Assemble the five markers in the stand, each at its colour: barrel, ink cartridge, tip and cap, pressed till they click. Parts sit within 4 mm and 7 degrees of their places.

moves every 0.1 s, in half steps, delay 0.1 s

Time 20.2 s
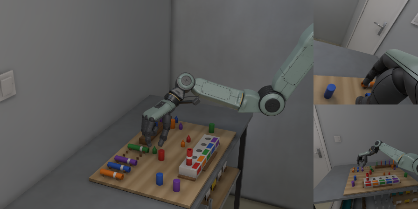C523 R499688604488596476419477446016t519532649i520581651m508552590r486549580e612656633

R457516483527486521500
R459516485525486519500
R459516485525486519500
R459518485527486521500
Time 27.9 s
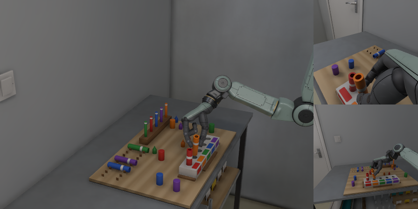C523 R539693615505586449401499490007t520538648i521575650m508554575r486552567e648666632

R500504500502500500500
R500510500
R500512498
R500510498
R500508496
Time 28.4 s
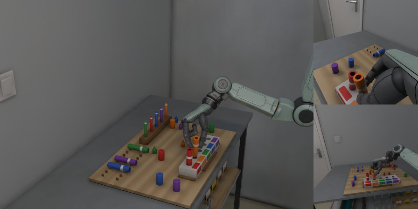C523 R539695615505586449401500490007t520538648i521575650m508554575r486552567e648666632

R500506496
R500506500496500498500
R500508506488500498500
R498512514480500499500
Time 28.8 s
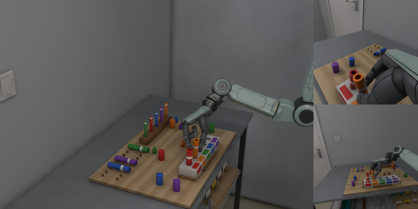C523 R539697614505586449401500490007t520538648i521575650m508554575r486552567e648666632

R497518518474500497500
R497522520472500497500
R499526516476502497500
R500524510486502498500
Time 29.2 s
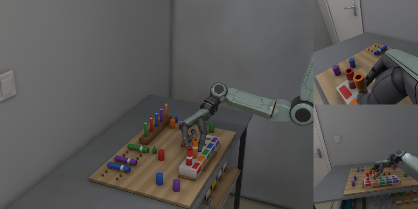C523 R539700617507574434401500489007t520538648i521575650m508554575r486552567e646666634

R500520502
hold
hold
R500500500
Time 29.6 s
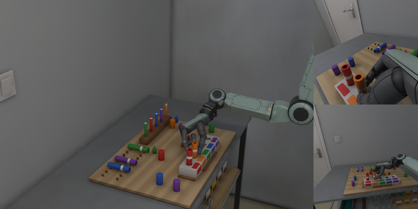C523 R539704618507570429400499490007t520538648i521575650m508554575r486552567e645666634

hold
Rt501508498i501491498
Rt500503499i500497499
Rt500499500i500501500
hold
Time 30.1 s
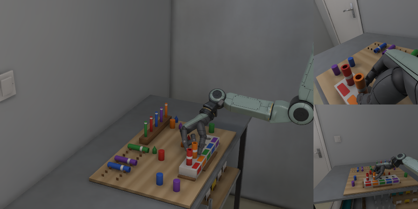C523 R539704618507570429400499490008t520538648i521576650m508554575r486552567e645666634

Rt500499500
Rt500499500i500501500
Rt500497500i499503500
Rt500496500i499504500
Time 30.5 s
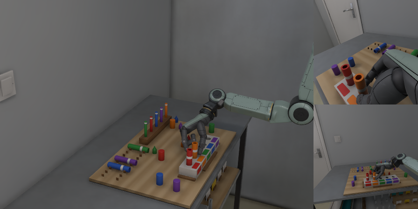C523 R539704618507570429400499490010t520536648i521577650m508554575r486552567e645666634

Rm500500502r500499502
Rm500499507r500499506
Rt500498500r500499506
Rm500499505r500499507
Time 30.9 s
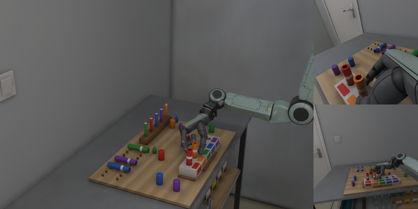C523 R539704618507570429400499490015t519533648i520581650m508553579r486550571e645666634

R500498502m500500503r500499506
R498484512m500500503r500498505
R495468524502498500500r500499503
R487458534506494504500m500500503
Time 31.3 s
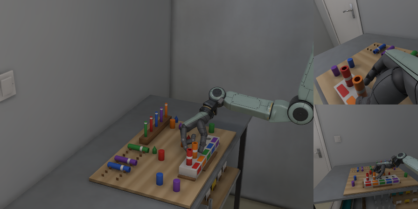C523 R539702620507570429400499490016t519531648i520581650m508552584r486549578e645666635

R477456537512490510500m500500503r500500501
R467472527521488515500
R465492515525486517500m500500503
R464502509525484519500
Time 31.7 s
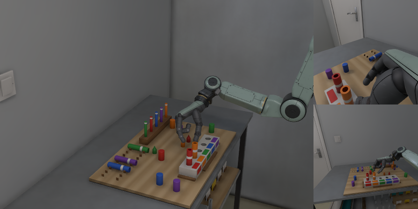C523 R533695627505579439402493482016t519531648i520581650m508552587r486548579e638665638

R462502509525484519500m499500502
R464502509527484519500
R464502509527484519500
R464504509525484519500
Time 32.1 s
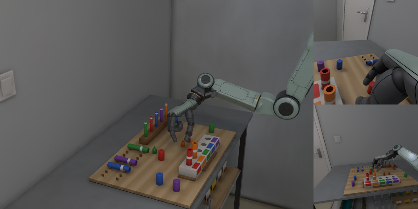C523 R525696630500590456407484467016t519531648i520581650m508552589r486548580e632663639

R464502509525484519500
R466504509525484519500
R466504509527484521500
R466504509527486521500
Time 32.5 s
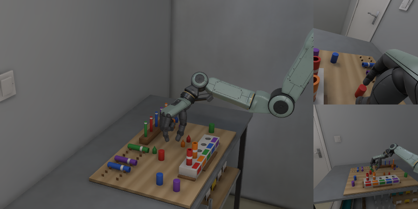C523 R517697633491596474415479452016t519531648i520581650m508552589r486548580e626661640

R466504509525486519500
R464504509525484519500
R464504509525484519500
R466504511525484519500
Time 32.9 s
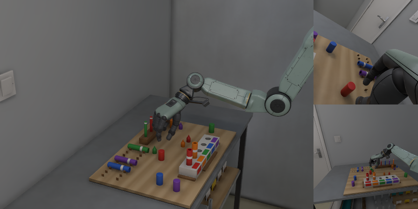C523 R508698636479597492424479438016t519531648i520581650m508552589r486548580e622659640

R466504511527484519500
R466506509527484519500
R466506509525484521500
R466506511525484521500
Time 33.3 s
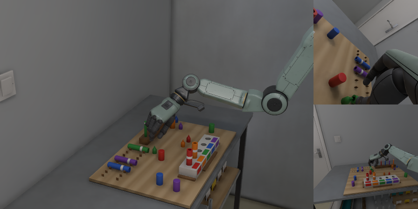C523 R500699639466594508436483425016t519531648i520581650m508552589r486548580e619658640

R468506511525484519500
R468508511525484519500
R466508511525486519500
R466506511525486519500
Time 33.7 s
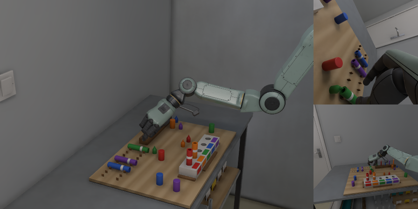C523 R492701643451585520448490415016t519531648i520581650m508552589r486548580e616657639

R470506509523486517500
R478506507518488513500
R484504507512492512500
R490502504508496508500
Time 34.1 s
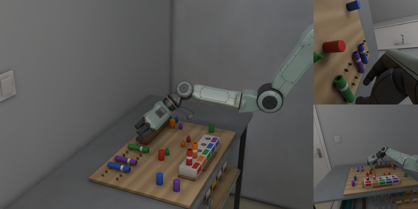C523 R485702645439574527457498410016t519531648i520581650m508552589r486548580e613656639

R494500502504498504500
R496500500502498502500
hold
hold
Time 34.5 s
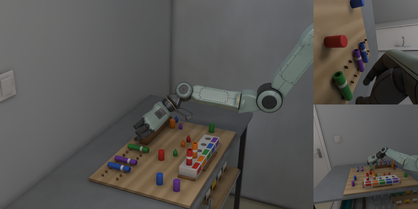C523 R484702645436572529459500409016t519531648i520581650m508552589r486548580e613655639

hold
R500520500
R500540500
R500548500
R498548502
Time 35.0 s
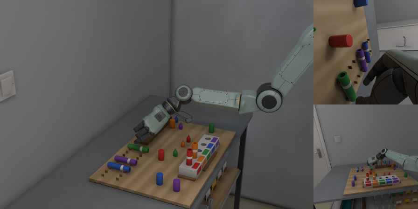C523 R484706645437572528459500409016t519531648i520581650m508552589r486548580e613655640

R500540500
R502528500
R502514500
hold
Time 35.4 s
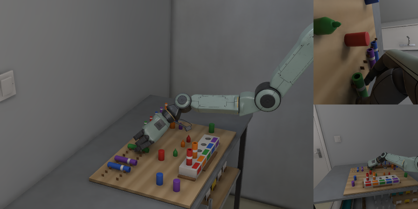C523 R484715646436572529459500409016t519531648i520581650m508552589r486548580e611654640

R500500500
hold
Rt500501501i500497500
Rt500504501i501494500
Rt500504500i501493500
Rt500506500i501493500
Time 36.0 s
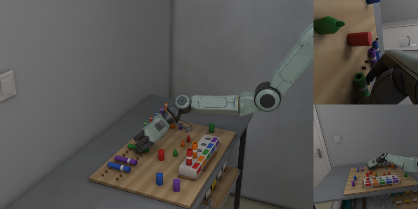C523 R484716646436572529459500409014t519532649i520579651m508552589r486548580e611654640

Rt500506500i500498500
Ri500499499
Rt500502499i500494498
Rt501506498i502488497m500500498r500500498
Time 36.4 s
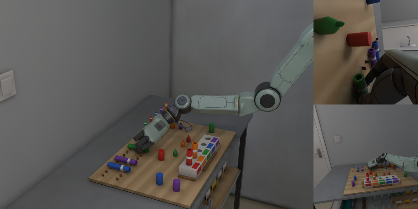C523 R484716645436572529459500409008t519537649i521576651m507552589r486548580e611654640

Rt501510496i503484496m501500496r500500496
Rt501512496i503484495
Ri502485496m500500496r500500496
R502498502m500500496r500500497
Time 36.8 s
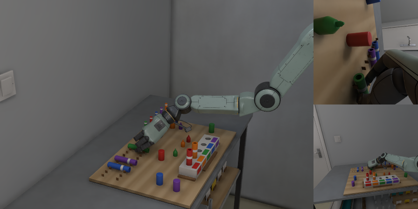C523 R483716645436572529459500409007t520538648i522574650m508552586r486548576e611654640

R502492500m500500496r500501497
R500476500m500500496r500501497
R502460500498502498500
R514448498492506494500m500500496r500501497
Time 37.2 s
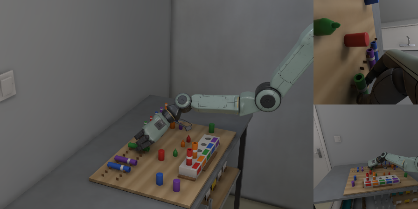C523 R484713645436572529459500409007t519537648i521573651m508552581r486549572e612655640

R528448493486512488500
R536460491481516485500m500501497r500501497
R542478489479518483500
R542486489477520483500
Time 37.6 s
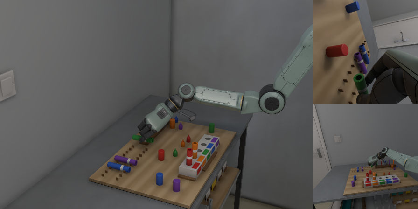C523 R489703644444579526452494413007t519537648i521573651m508553577r486550569e616657639

R542488491475520483500
R542486491475518483500
R544486490477518481500
R542486491477518481500
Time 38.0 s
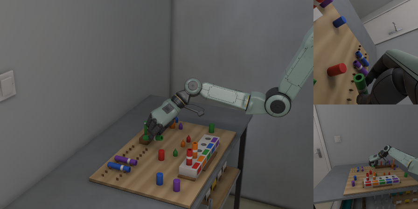C523 R499700641458589517438486423007t519537648i521573651m508553577r486551568e622660638

R542488491477518483500
R542488491477520483500
R544488490477520483500
R544488490475518483500
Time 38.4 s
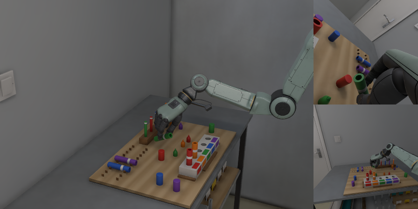C523 R510698638473596506425483436007t519537648i521573651m508553577r486551568e627661637

R542488493475518481500
R542488493477518481500
R544488490477518483500
R544490490477518483500
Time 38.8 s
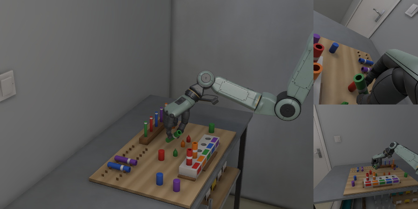C523 R520695635485598491415483451007t519537648i521573651m508553577r486551568e632663637

R544490492477518481500
R544490492475518481500
R544490492475520483500
R544490492477520483500
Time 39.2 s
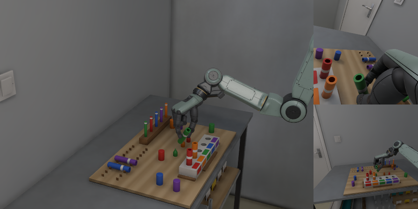C523 R530693632496596474407487467007t519537648i521573651m508553577r486551568e638665636

R544490490477518481500t503513497m500501499r500501499
R544490490477516483500
R540494493479516485500
R530504495484512487500
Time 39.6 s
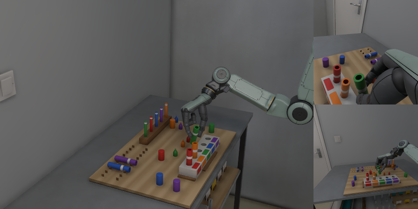C523 R540690629502590457402494482008t520536649i521573651m508554576r486551567e645666634

R520514495490508490500
R510518498t500514496
R502516500
R500508502500500500500
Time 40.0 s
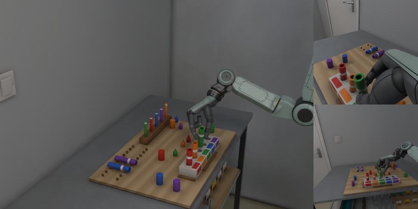C523 R545692628505586449401500490008t521536649i521573651m508554576r486552567e649666633

hold
R500500500
hold
hold
R498508498
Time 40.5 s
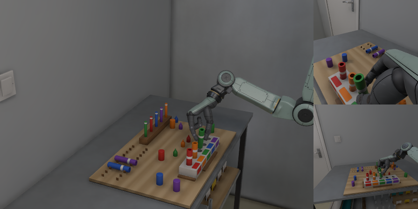C523 R545693628505586449401500490008t520537649i521573651m508554576r486552567e649667633

R498514496
R498514496500500502500
R500510498
R502506496
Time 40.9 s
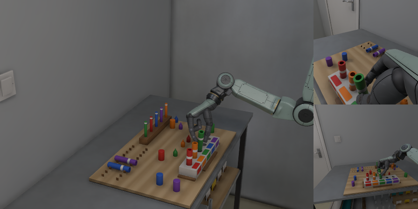C523 R545696628505586449401500490008t520537649i521573651m508554576r486552567e650667633

R500506496
R500506500496500498500
R500508506488500498500
R498512514480500499500
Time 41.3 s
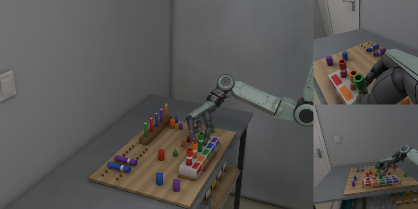C523 R545697627505586449401499490008t520537649i521573651m508554576r486552567e650667633

R497516518474500497500
R497522518472500497500
R499526516476500497500
R500524508486500498500
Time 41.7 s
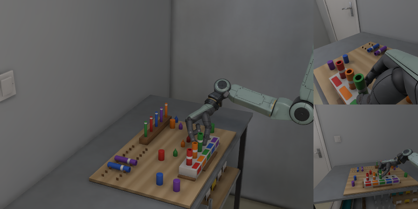C523 R545700630506574433401499490008t520537649i521573651m508554576r486552567e647666635

R500518502
R500512500
hold
R500500500
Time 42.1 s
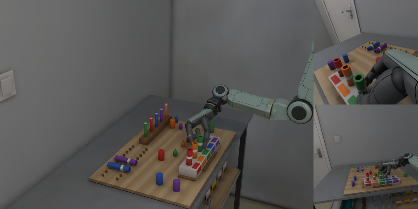C523 R545704631507570429401499490008t520537649i521573651m508554576r486552567e646666637

hold
Rt501510497i501490497
Rt500503499i500497499
Rt500499500i500501500
hold
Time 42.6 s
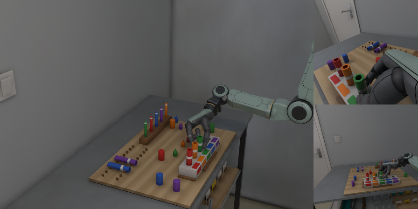C523 R545704631507570429401499490009t520536649i521573651m508554576r486552567e646666636

Rt500499500i500501500
hold
Rt500497500i500503500
Rt500494500i499507499m500498503r500499504
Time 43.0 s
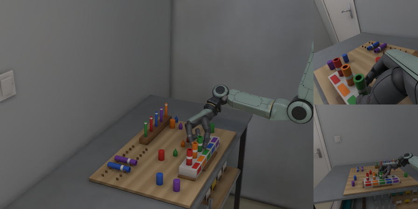C523 R545704631507570429401499490011t519534649i521575651m508554576r486552567e646666636

Rt500495500m500499504r500499506
Rt500498500i499504500m500499509r500499506
R500496500t500501500m500501506r500499507
R500480504m500500504r500499506
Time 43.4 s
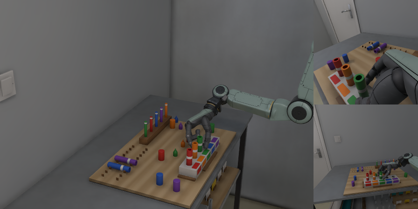C523 R545704631507570429401499490019t519529649i520582650m508553580r486550572e646666636

R498460510m500500503r500498505
R499438516m500500503
R497422520
R489414518504498502500m500500503r500500501
